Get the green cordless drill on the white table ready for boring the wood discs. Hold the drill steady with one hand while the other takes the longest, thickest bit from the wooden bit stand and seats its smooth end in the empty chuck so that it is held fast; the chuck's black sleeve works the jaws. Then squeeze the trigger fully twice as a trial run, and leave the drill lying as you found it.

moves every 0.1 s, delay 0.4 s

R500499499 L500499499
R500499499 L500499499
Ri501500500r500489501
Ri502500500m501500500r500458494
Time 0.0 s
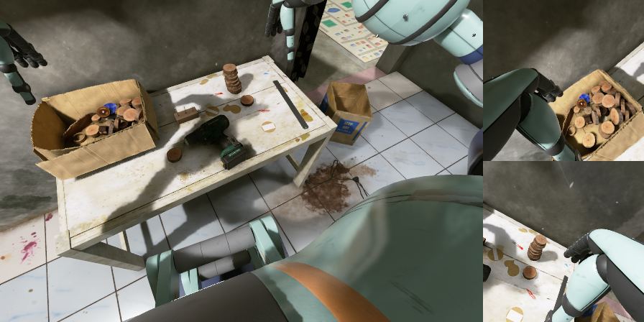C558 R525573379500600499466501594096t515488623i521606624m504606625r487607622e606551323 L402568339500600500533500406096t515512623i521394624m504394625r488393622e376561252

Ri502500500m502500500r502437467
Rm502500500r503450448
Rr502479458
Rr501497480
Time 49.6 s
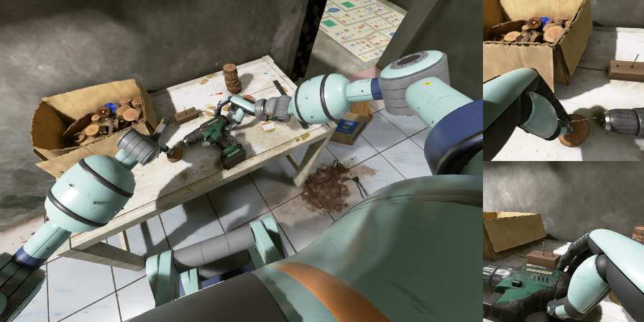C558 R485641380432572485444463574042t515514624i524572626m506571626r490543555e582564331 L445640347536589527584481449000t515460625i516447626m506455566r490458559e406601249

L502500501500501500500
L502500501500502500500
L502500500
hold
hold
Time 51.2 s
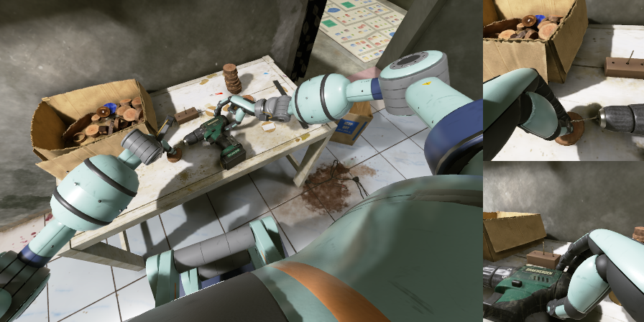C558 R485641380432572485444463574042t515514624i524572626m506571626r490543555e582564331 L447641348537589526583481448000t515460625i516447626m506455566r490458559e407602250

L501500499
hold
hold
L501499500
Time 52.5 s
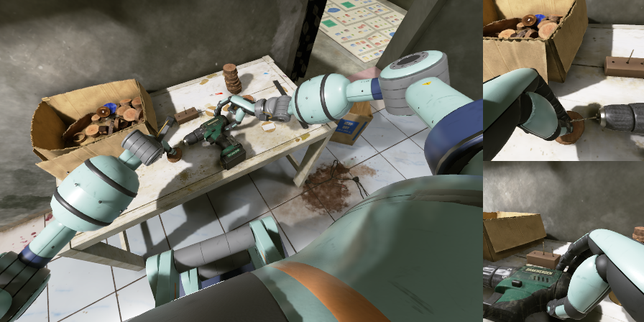C558 R485641380432572485444463574042t515514624i524572626m506571626r490543555e582564331 L447642348537589526583481448000t515459624i516448626m506455565r490458558e407602250

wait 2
L500500500
Rt500527494m500485494 L501500500
L502499500
hold
L501499500
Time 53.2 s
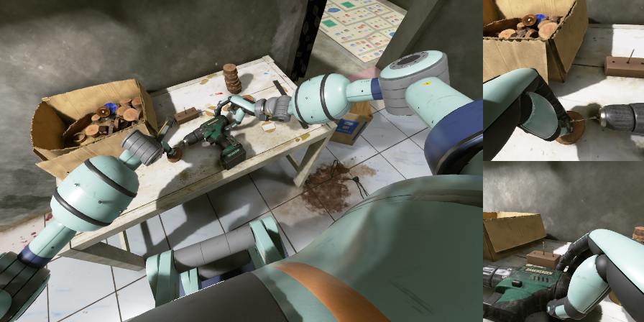C558 R485641380432572485444463574042t515514624i524572626m506571626r490543555e582564331 L447642348537589526583481448000t515460624i516448626m506455565r490458558e407602250

hold
hold
hold
hold
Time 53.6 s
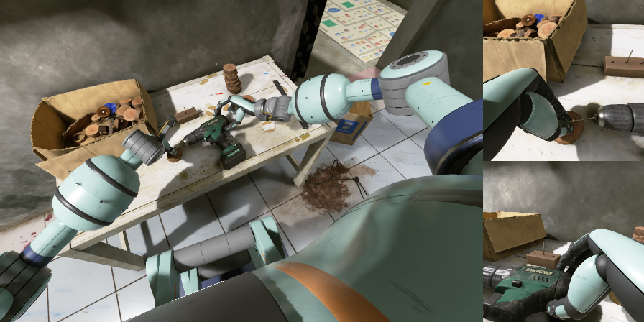C558 R485641380432572485444463574042t515514624i524572626m506571626r490543555e582564331 L448642348537589526583481448000t515460624i516448626m506455565r490458558e407602250

L500499500
L501499501
hold
L501499499
L502498499500501501500
L502498498504501505500
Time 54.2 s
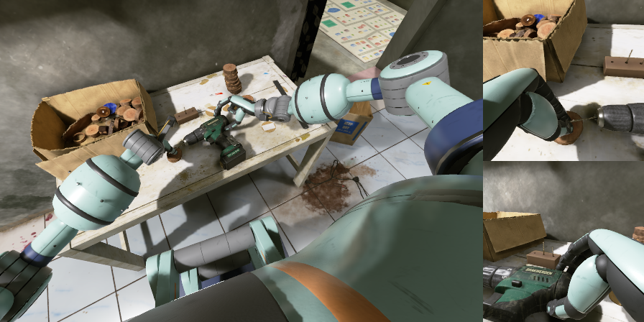C558 R485641380432572485444463574042t515514624i524572626m506571626r490543555e582563331 L448642348537589526583481448000t515460624i516448626m506455565r490458558e408602251

L503498498508501510500e501501500
L503500497510502512500t501493498
L502499498509502510500
L501500499502500501500
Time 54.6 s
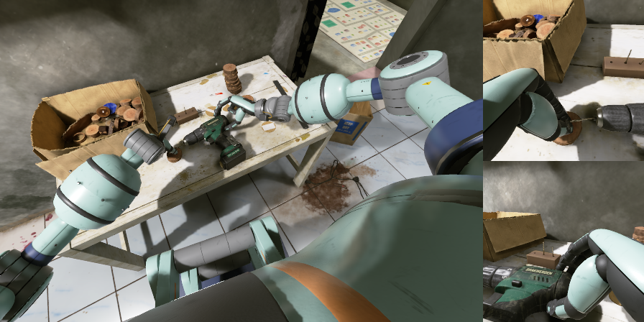C558 R485641380432572485444463574042t515514624i524572626m506571626r490543555e582563331 L448642348536589526583482447000t515460624i516448626m506455565r490458558e408602251

L499499500494499493500t501494498
L499499501490498489500
L499499501490498488500
hold
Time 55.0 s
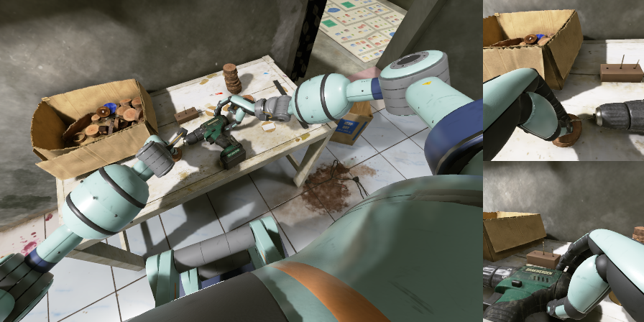C558 R485641380432572485444463574042t515514624i524572626m506571626r490543555e582563331 L448642348523590537583501444000t515460624i516448626m506455565r490458558e408603249

L500498499498500498500
hold
hold
L499501501502505498500
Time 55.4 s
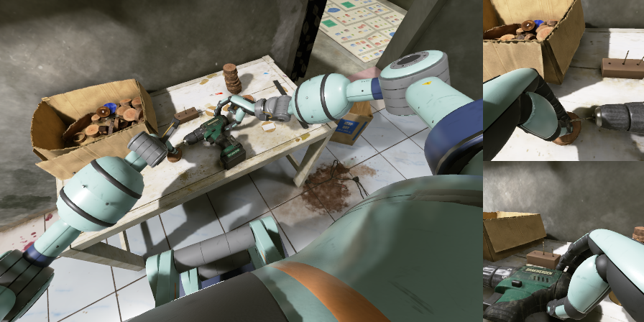C558 R485641380432572485444463574042t515514624i524572626m506571626r490543555e582563331 L448642348535590527583483447000t515460624i516448626m506455565r490458558e408602251

L497502503504510495500
L496503503504511495500
L496502503504510495500e489493498
L498501502503507496500
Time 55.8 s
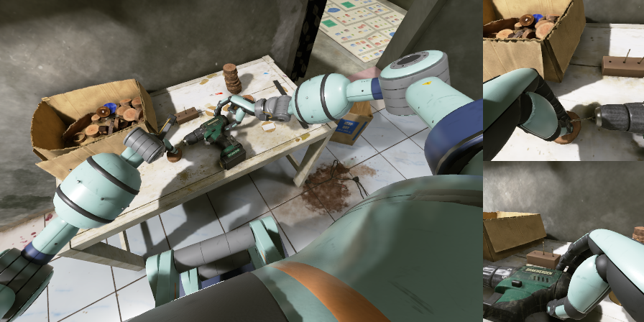C558 R485641380432572485444463574042t515514624i524572626m506571626r490543555e582563331 L448641348537589525583480448000t515460624i516448626m506455565r490458558e408602251

L499501502502505498500
hold
Lt501492498i501506498
Lt501490497i501507497m500500499r500500499
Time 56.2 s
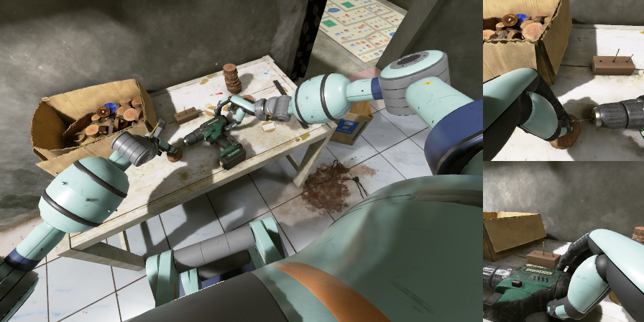C558 R485641380432572485444463574042t515514624i524572626m506571626r490543555e582563331 L447642350547585524572478435000t515460624i517448626m506455565r490458558e403600248

Lt501489497i501508497
Lt502488496i502510496m500500498r500499498
L499500498i502511496
L498499496
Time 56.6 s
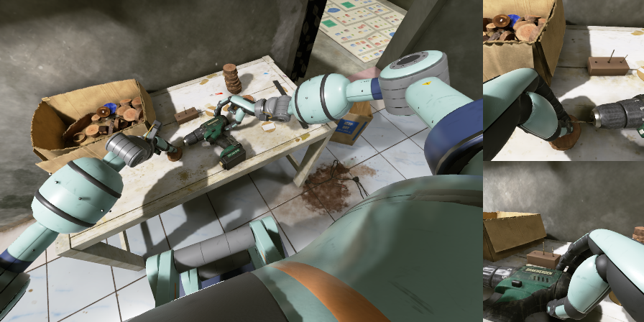C558 R485641380432572485444463574042t515514624i524572626m506571626r490543555e582563331 L447643351550584523569478431000t515460624i517449625m506455565r490458558e401599248

L496497495501500499500t501491497i501509497
L495496494502499498500t501495498i501505498
L496497494505497495500t501496499m500500501r500501501
L497499494508495493500i501505498m500500502r500501502
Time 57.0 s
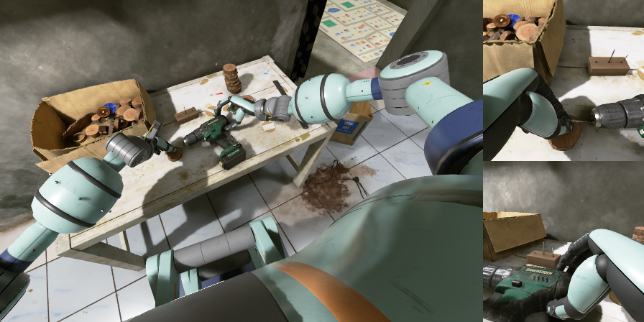C558 R485641380432572485444463574042t515514624i524572626m506571626r490543555e582563331 L447643351550584523569478431000t516458624i517450625m506455564r490457556e401599247

L498501494510493491500
L500502494511493490500t502493498i501507498
L500503494511493490500t502492497i501508497
L500502495510493491500t501492497i501509497m500500499r500500499
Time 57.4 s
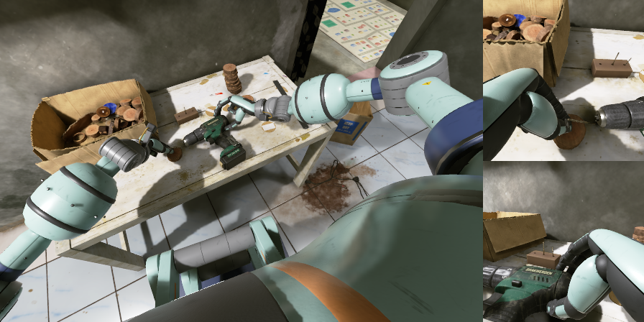C558 R485641380432572485444463574042t515514624i524572626m506571626r490543555e582563331 L445642349552581527570478432000t514458624i517449625m506455563r490457556e400600243

L500501496507495493500t502490496i502510496m500500498
L501501497505497496500t502489496i502511496r500499498
Lt502492497i501508497m500499498r500499498
Lt502496499i500503499m500499500r500500499
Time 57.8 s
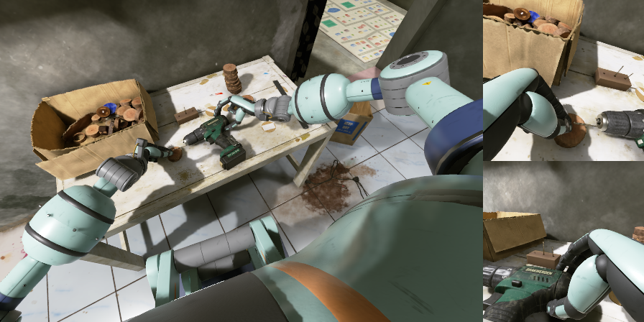C558 R485641380432572485444463574042t515514624i524572626m506571626r490543555e582563331 L445642347558569543573478435000t514458624i517449625m506455565r490458558e402605232

Lm500501502r500501502
Lt502496499m500501504r500501503
Lr500501503
Lt501496498m500500502r500501502
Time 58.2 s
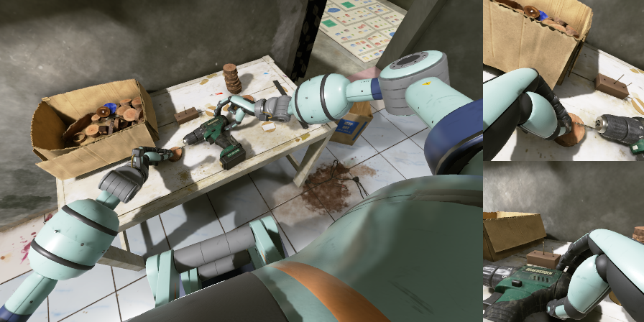C558 R485641380432572485444463574042t515514624i524572626m506571626r490543555e582564331 L445643347561559553575478438000t513458624i517449626m506455563r490457556e405608227

Lm500500501
L501499499i500503499m500500501r500500501
hold
Li501503499
Lt502497499i501503499
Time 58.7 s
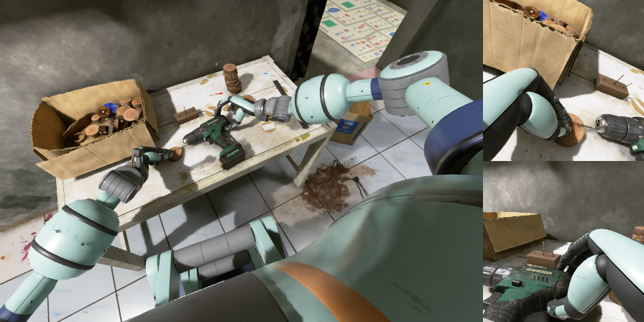C558 R485641380432572485444463574042t515514624i524572626m506571626r490543555e582564331 L445643347561559553576478438000t514459624i517448626m506456567r490459559e405608227

hold
L501498499499500501500t501497499
L501495499496501505500
L501491501491502511500e494490526
L502487503486503516500e495486538
L504487504482504521500e502485547
L507489505480505523500e510485554
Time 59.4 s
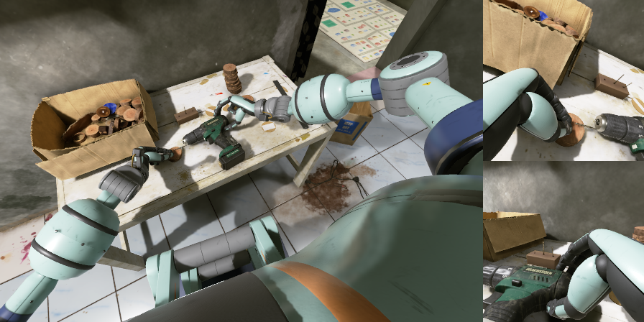C558 R485641380432572485444463574042t516514624i524572626m506571626r490543555e582564331 L445643347561559553576478438000t514460624i518449626m506456568r490458560e405608228

L508492507480505524500e517484556
L507494508479505525500
L508495507479504524500
L509496507479504524500
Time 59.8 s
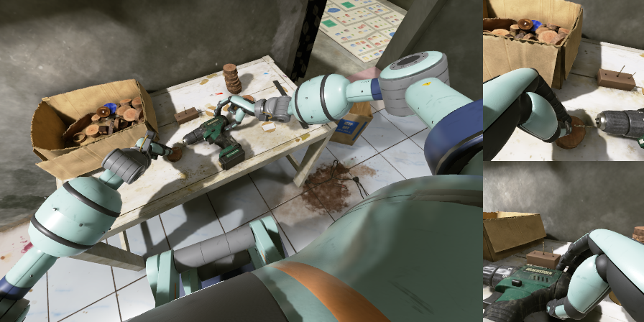C558 R485641380432572485444463574042t516514624i524572626m506571625r490543555e582564331 L445639347546581536577484439000t514460624i518449626m506456568r490458560e403603241

L508496507480505524500
L507497506482505523500
L506498504485503519500
L504498503489502513500
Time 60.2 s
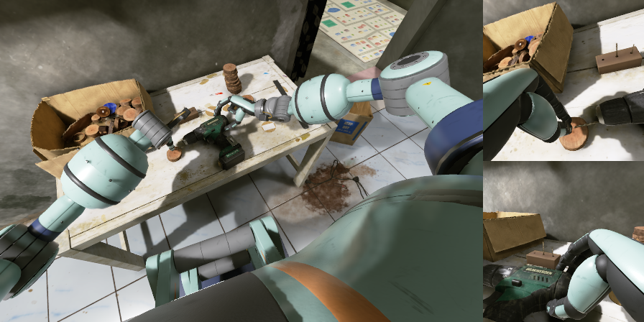C558 R485641380432572485444463574042t516514624i524572626m506570625r490543555e582564331 L447638350514599505577492437000t514460624i518449626m506456568r490458560e411596263

L502498501494501507500
Li500502499
hold
L501499499
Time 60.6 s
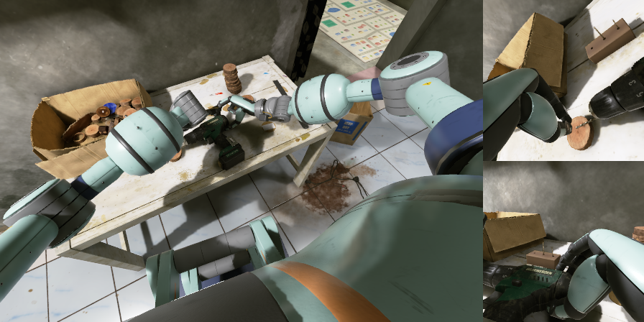C558 R485641380432572485444463574042t516514624i524572626m506570625r490543555e582564331 L449637352481595477574499433000t514460624i518449626m506456568r490458560e426588279

L501499499
Lt501499499i500499500
Lt500510502i498485503m500501501r500500501
Lt500530503i498468503m500501503r500501502
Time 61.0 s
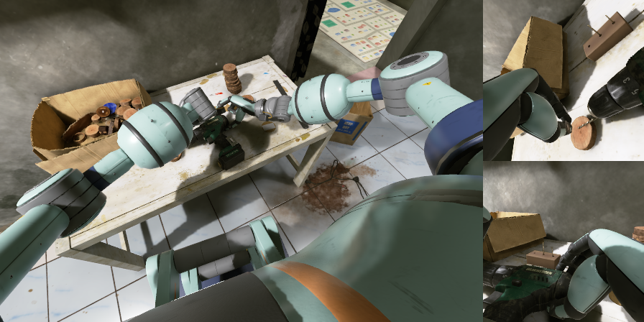C558 R485641380432572485444463574042t516514624i524572626m506570625r490543555e582564331 L449636352474593472574500432000t514459624i518448625m506456568r490458560e430586282

Lt501542502i499456499m500500505r500501504
Lt501542497i500461495m500500505r500501505
hold
Lm500500502
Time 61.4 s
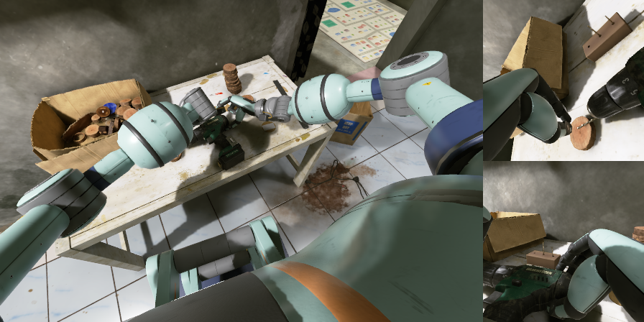C558 R485641380432572485444463574042t516514624i524572626m506570625r490543555e582564331 L449636352475593472574500432000t514460623i517447626m506456568r490458560e430586282

Rt498527494m500486495 Lt500505499
hold
Lt500492501i499503501
Lt500488502i499507502
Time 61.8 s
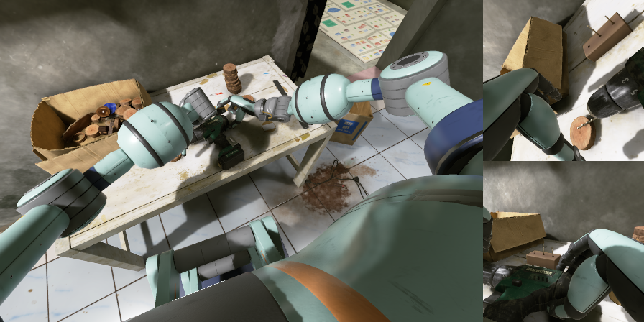C558 R485641380432572485444463574042t516514624i524572626m506570625r490543555e582564331 L449636352475593472574500432067t515508624i516396624m506457573r490460565e430586282

Lt500486502i499510502
Lt500490501i500511501
Li500510498
Li500510492
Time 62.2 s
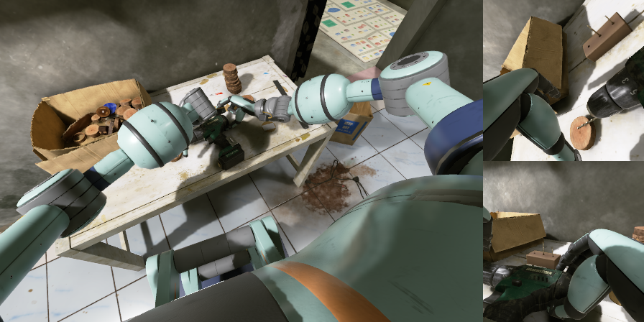C558 R485641380432572485445463574042t516514624i524572626m506570625r490543555e582564331 L449636352475593472574500432073t515513623i516394624m506456574r490460566e430586282

Lt500500497i500510487
Lt500496493i501509484
Lt500492487i501509490
Lt501490484i501509495
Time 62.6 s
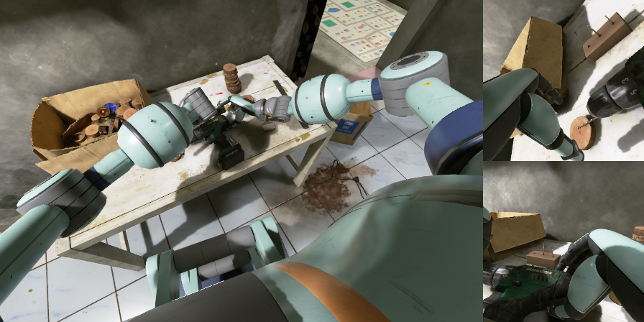C558 R485641380432572485445463575042t516514624i524572626m506570625r490543555e582564331 L449636352475593472574500432048t515496626i515409625m506456574r490460566e430586282

Lt501490488i501510499
Lt501490494i501510500
Lt501490498i501505500
Lt501489499i500505500
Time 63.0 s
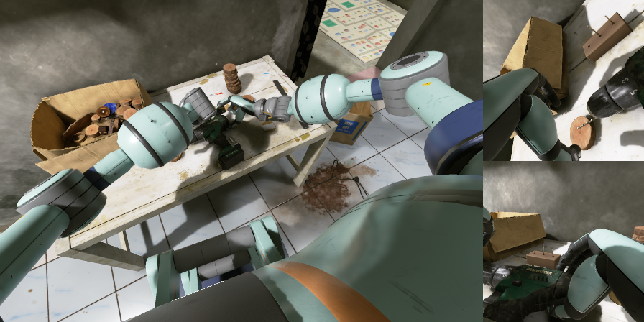C558 R485641380432572485445463575042t516514624i524572626m506570625r490543555e582564331 L449636352475593472574500432037t515491618i516422608m506456574r490460566e430586282

Li500504500
Lt501494500
Lt500504500
Lt500501499i501505498m500500498r500500498
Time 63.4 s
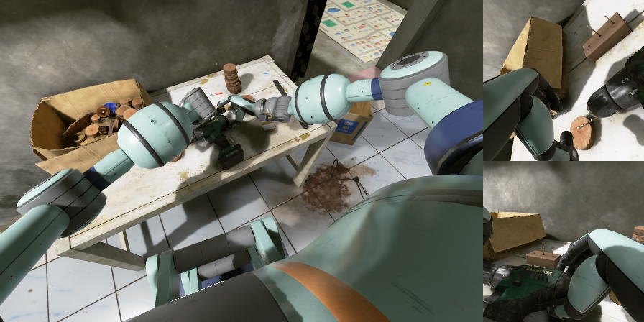C558 R485641380432572485445463575042t516514624i524572626m506570625r490543555e582564331 L449636352475593472574500432018t516478607i517434608m506456574r490460566e430586282

Lt500501500i500501500m499500500r500500501
Lt500497500m500500501r500500501
Lm500500501r500500501
Lt500498499i500502499m500500499r500500499
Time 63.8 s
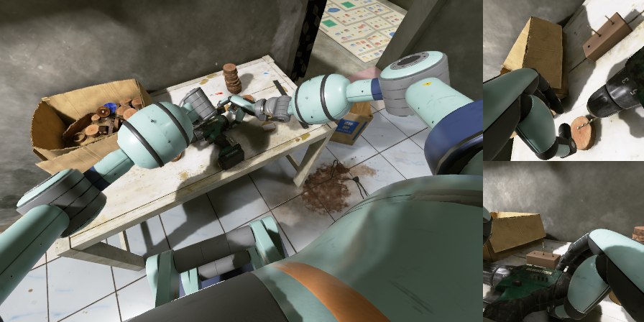C558 R485641380432572485445463575042t516514624i524572626m506570625r490543555e582564331 L449636352475593472574500432009t518471606i518437608m506456574r490460566e430586282

L500500499t500499500i500499500m500499500r500500499
L501502499t500498500i500499500m500500501r500500501
L501504499500501500500m500500501r500500501
L500507498
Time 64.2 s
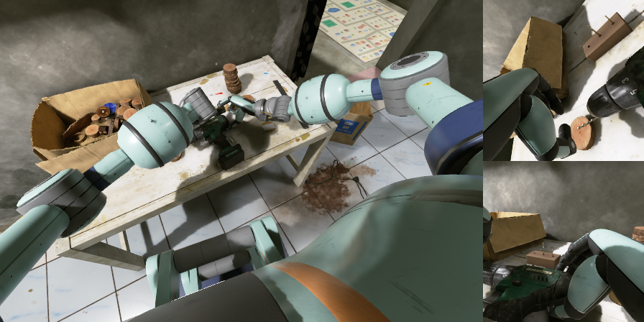C558 R485641380432572485445463575042t516514624i524572626m506570625r490543555e582564331 L449636352475593472574500432008t517470606i518438608m506457574r490460566e430586282

L500509498499500501500e506498503
L500509499
L500507499500501500500
L500505498
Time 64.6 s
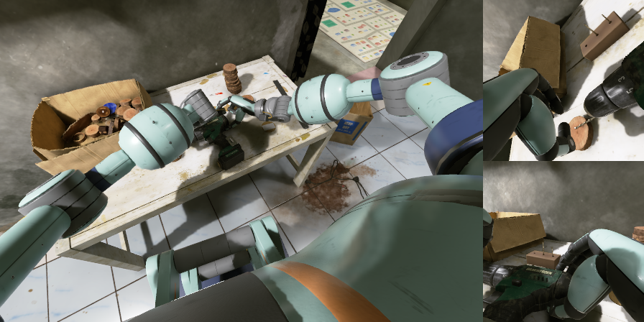C558 R485641380432572485445463575042t516514624i524572626m506570625r490543555e582564331 L450638352475593472573500432006t517468606i518438608m506456575r490460566e430586282

L500502499
L501500499
hold
Rt497527494m500487495
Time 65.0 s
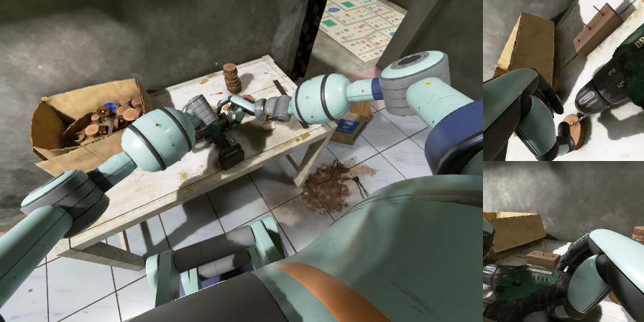C558 R485641380432572485445463575042t516514624i524572626m506570625r490543555e582564331 L449642352474592472573499431006t517468606i518438608m506456575r490460566e431587281

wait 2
L500500498
L500501498
L501504498
L501505498501499501500
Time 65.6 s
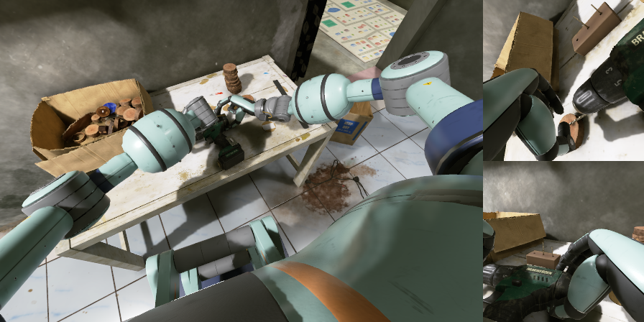C558 R485641380432572485445463575042t516514624i524572626m506571625r490543555e582564331 L450643352474592472573499431006t517468606i518438608m506456575r490460566e431587281

L501504498
L501503498
hold
hold
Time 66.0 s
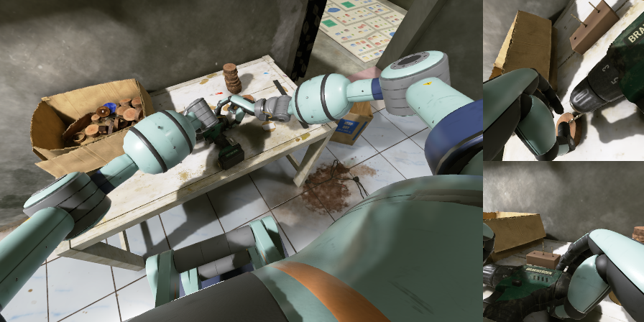C558 R485641380432572485445463575042t516514624i524572626m506571625r490543555e582564331 L450644352474592472573499431006t517468606i518438608m506456575r490460566e431587281

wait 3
L500500498
hold
hold
L500499499
hold
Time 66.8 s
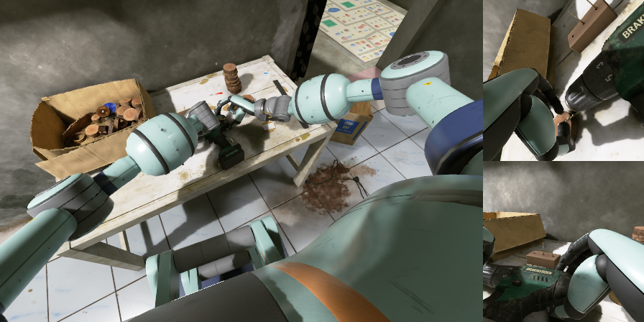C558 R485641380432572485445463575042t516514624i524572626m506571625r490543555e582564331 L450646352473592472573501432006t517468606i518438608m506456575r490460566e432588281

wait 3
L500500499
hold
L500500498
L500500498
hold
